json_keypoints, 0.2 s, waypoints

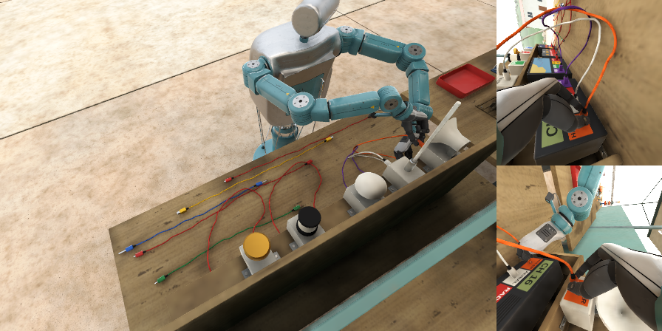R 671 116 243, 67 0 -74, 0 100 0, 3, tips 17 33 124, 16 57 126, 7 45 63. L 670 165 54, 65 0 -76, 0 100 0, 1, tips 15 -35 124, 16 -58 126, 7 -45 63. Base. Camera 943 -674 995, -54 22 -81, 47 88 -7
{"right": {"points": [590.6, 116.6, 332.2, 671.2, 104.7, 243.3, 671.3, 127.6, 243.3], "thumb": [16.5, 33.1, 124.3], "index": [16.0, 57.1, 125.8], "middle": [6.7, 44.8, 63.5]}, "left": {"points": [592.0, 164.4, 145.0, 670.4, 175.3, 54.1, 670.3, 154.0, 54.0], "thumb": [14.7, -35.3, 124.4], "index": [16.1, -58.2, 126.1], "middle": [6.8, -45.0, 63.1]}, "base": [0.0, 0.0, 0.000]}

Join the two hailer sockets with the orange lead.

{"right": {"points": [600.4, 114.8, 332.0, 681.2, 104.9, 243.4, 681.1, 124.9, 243.3], "thumb": [18.5, 59.1, 114.2], "index": [21.0, 32.1, 113.8], "middle": [6.7, 44.8, 62.5]}, "left": {"points": [601.3, 167.0, 144.4, 680.4, 175.9, 54.1, 680.2, 155.9, 54.1], "thumb": [19.3, -68.9, 108.5], "index": [22.6, -23.6, 108.1], "middle": [6.8, -45.1, 63.1]}, "base": [-0.2, 0.0, 0.000]}
